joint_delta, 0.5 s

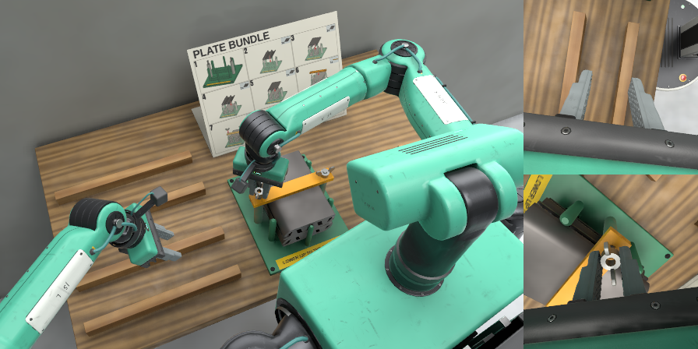R joints 83 21 -87 117 -95 93 -34, 440 -5 152, 0 1 -100, 78 63 0, 20. L joints 99 73 -104 130 -69 64 -50, 411 232 181, -9 -49 -87, -98 17 0, 41. Torso joints 624. Base. Camera -45 335 1100, 45 -32 -83, -54 -84 3

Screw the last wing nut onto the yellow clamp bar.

R491499487496486490609480 L499500500499500499499500 B500500500
